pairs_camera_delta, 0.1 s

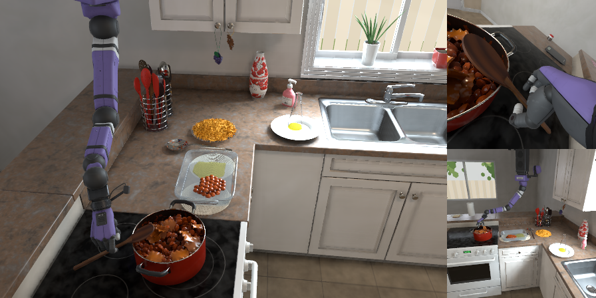R -348 319 1226, 16 81 57, 13 55 -82, 17, tips 17 23 104, 17 73 105, 6 37 87, -8 31 79, -18 32 71. Base. Camera 1032, 0 -83 -55

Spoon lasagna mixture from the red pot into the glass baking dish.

position x=+0 y=+2 z=+2 rotation rx=-0.1 ry=+0.0 rz=+0.0 grip=+1 thumb thumb_x=+0 thumb_y=+0 thumb_z=+0 index index_x=+0 index_y=+0 index_z=+0 middle middle_x=+0 middle_y=+0 middle_z=+0 ring ring_x=-1 ring_y=+0 ring_z=+0 little little_x=+0 little_y=+0 little_z=+0 | base forward=+0 left=+0 turn_left=+0.0
